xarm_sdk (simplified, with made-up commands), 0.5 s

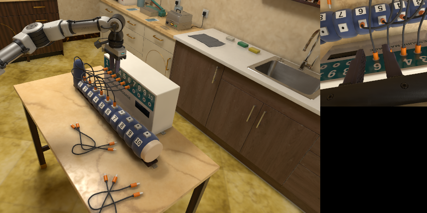R 822 -88 1135, -1 4 -100, -6 100 4, 29. Base. Camera 281 -960 1687, 58 56 -59, 75 -64 13
arm.set_servo_cartesian([822.2, -87.7, 1134.6, 177.4, -0.6, -176.3])
arm.set_gripper_position(227)
base.move(0.0, 0.0, 0.0)

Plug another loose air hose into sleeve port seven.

arm.set_servo_cartesian([688.4, -81.5, 1101.7, 171.7, 6.6, -159.4])
base.move(0.2, 0.0, 0.0)
